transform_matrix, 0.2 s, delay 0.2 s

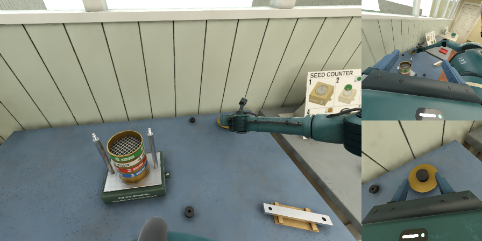R 667 -327 53, 78 -20 -59, -26 -97 -1, 66. L 239 271 491, 50 -85 -16, -86 -50 -3, 110. Base. Head -8 40. Camera 113 -12 546, 76 -11 -64, -14 -99 0
right matrix: 0.564 -0.261 0.783 0.667 -0.164 -0.965 -0.204 -0.327 0.809 -0.013 -0.588 0.053; gripper: 0.066
left matrix: 0.051 -0.864 0.500 0.239 -0.156 -0.502 -0.851 0.271 0.986 -0.034 -0.161 0.491; gripper: 0.110
base: 0.000 0.000 0.000
head: -0.139 0.700

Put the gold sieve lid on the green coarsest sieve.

right matrix: 0.564 -0.269 0.781 0.689 -0.161 -0.963 -0.215 -0.332 0.810 -0.005 -0.586 0.031
left matrix: 0.051 -0.864 0.500 0.239 -0.156 -0.502 -0.851 0.271 0.986 -0.034 -0.160 0.491
